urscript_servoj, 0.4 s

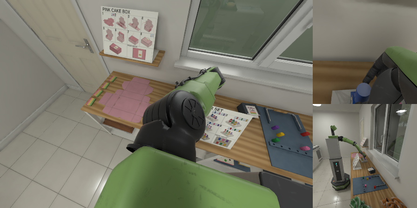R joints -55 61 59 -18 168, 68 -741 855, 39 -12 -91, -37 -93 -4, 21, tips 14 22 124, 15 72 125, 6 45 70, -10 40 63. Torso joints 841. Base. Head -72 56. Camera 72 -68 1584, 17 -53 -83, -95 -31 0
servoj([-0.9555, 1.0661, 1.0379, -0.3083, 2.9336])
rq_move(199)
set_thumb([0.014, 0.022, 0.124])
set_index([0.015, 0.072, 0.125])
set_middle([0.006, 0.045, 0.070])
set_ring([-0.010, 0.040, 0.063])
set_torso([0.841])
set_base([0.000, 0.000, 0.0000])
set_head([-1.2568, 0.9774])

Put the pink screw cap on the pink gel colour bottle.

servoj([-1.0028, 1.1013, 1.0617, -0.2989, 2.9519])
rq_move(201)
set_index([0.015, 0.071, 0.125])
set_middle([0.006, 0.044, 0.073])
set_ring([-0.010, 0.040, 0.065])
set_base([0.000, 0.000, -0.0003])
